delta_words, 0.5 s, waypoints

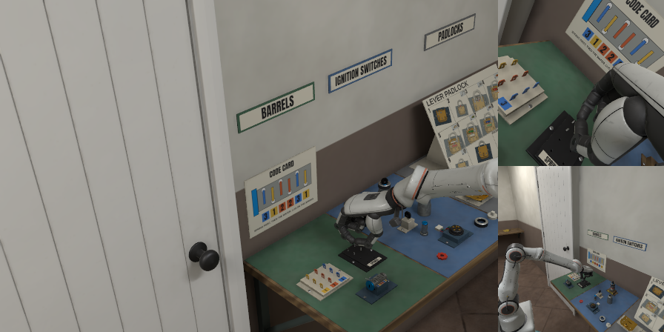R 208 1102 1460, -14 98 10, -83 -18 54, 0, tips 24 57 154, 26 75 156, 9 62 97, -14 58 86, -31 57 78. Base. Camera 1144, -4 49 87, 100 8 0

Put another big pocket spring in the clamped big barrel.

R right 2 down 21 away 2 tipaway 0 open 2t500493500i499509500m500500506r500499507l500499505 B500500500
